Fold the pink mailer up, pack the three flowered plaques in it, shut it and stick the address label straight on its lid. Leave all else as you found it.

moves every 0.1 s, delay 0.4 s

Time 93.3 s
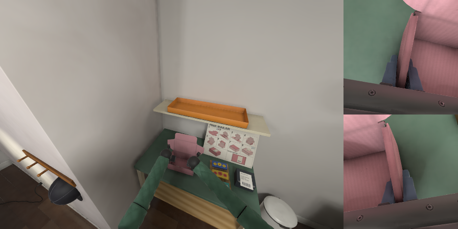C530 R545723414517586548595500467009e603673280 L496723431517585550595500469014e439683287

L499513501503500499500
hold
hold
hold
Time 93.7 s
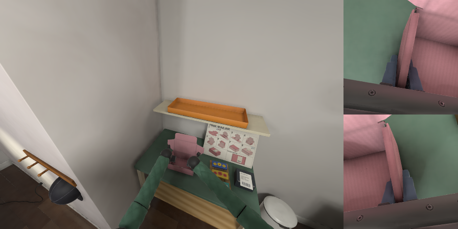C530 R545723414517586548594500467009e603673282 L496724431516586548595500468013e439683289

R501498501502500499523 L500512501504500499505
R503495503
R503494503
L500512501
hold
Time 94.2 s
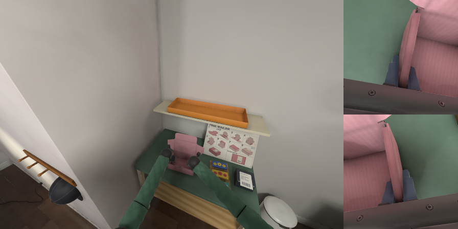C530 R545723415517586548594500467009e603673282 L496724432516587548595500468008e439683289

hold
hold
hold
hold
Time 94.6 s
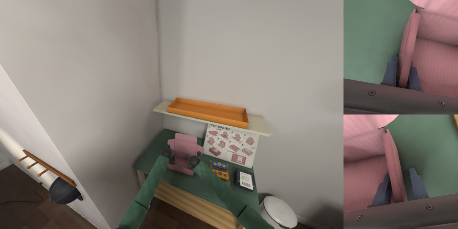C530 R546722415517585549594500467032e604673281 L496724431516586548595500468014e439683288

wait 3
R497477492496500501500 L500506501
R495456484492499503540e508493507 L500500501
R497448480491497503500e513490508 L500499501
R502453477491495502500e516489507 L500500501503499499486
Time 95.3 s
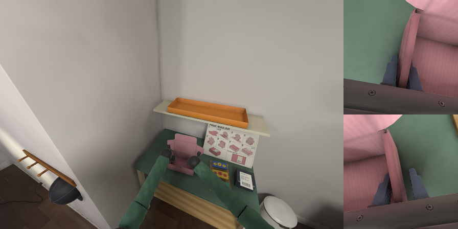C530 R546722415518585550594500467032e604673281 L496724431516586548595500468014e439683288

R509468478492490500500 L500502500
R514482480493484498500
R520492481494481497500 L500502500502500499500
R522494481495480497500
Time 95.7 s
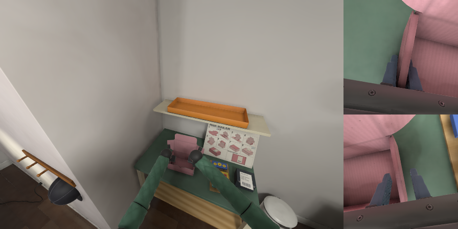C530 R546706408513590541595500470047e608671281 L496723430516586549595500468014e439683287

R522496480495481497500
R521496480495481497500
R521496481495481497500
R522495481495481497500
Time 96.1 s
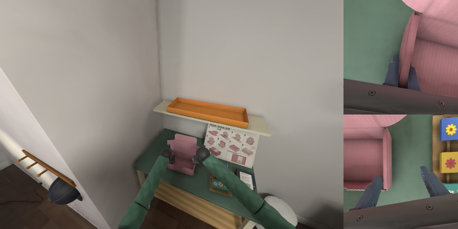C530 R552699400507593535600495492072e619666279 L496723431516586549595500468009e439683287

R522496481495481497500
R521497481495481497500
R519499483494481497500
R517500485494481497500
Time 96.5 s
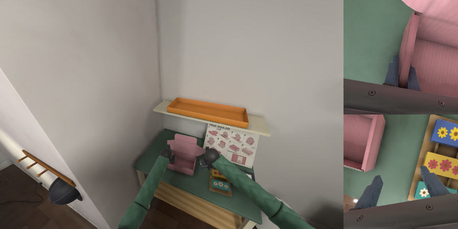C530 R561698392502595530597491521072e633658275 L495723431516586549595500468009e438683287

R515500488495481497500
R513500490495481497500
R512501490495481497500
R512502490495481497500
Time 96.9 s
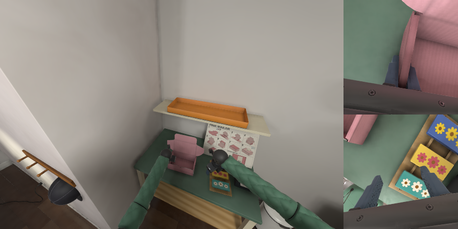C530 R570697384499597523587489548072e645650271 L495723431516586549595500468009e438683287

R512503489495481497500
R513502490495482497500
R513502490495481497500
R513502490495480497500 L499502499
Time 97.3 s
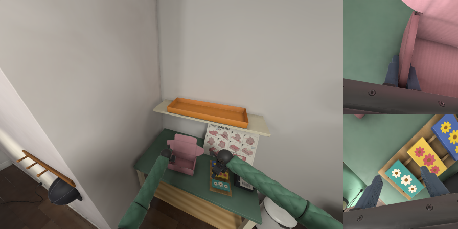C530 R576698380498599516570490571072e651643270 L495723431516586549595500468009e438683287

R513502490495480497500
R511502490495482497500
R507501493497489498500
hold
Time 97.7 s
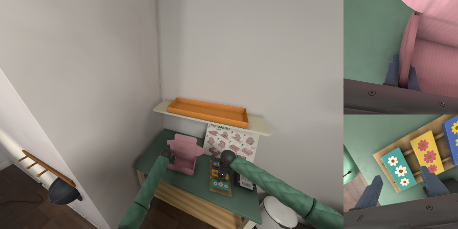C530 R582700376499600508547493588072e656638270 L495723431516586549595500468009e438683287

hold
hold
hold
hold
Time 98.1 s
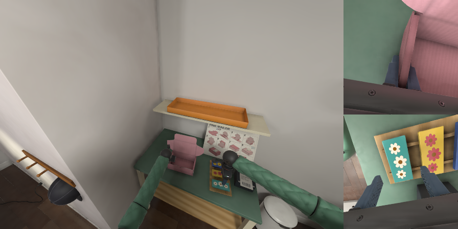C530 R586701373501600502527497596072e659633270 L495723431516586549595500468009e437683287

R498498499
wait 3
R498516498
R496533497499500499500
R496536496
R498528498
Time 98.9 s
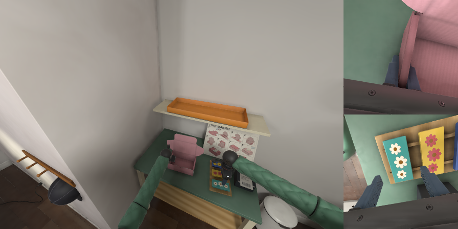C530 R586701373501600503528497596072e659634270 L495723431516586549595500468009e437683287

R499523498
R499518499
R500510499500501500500
hold
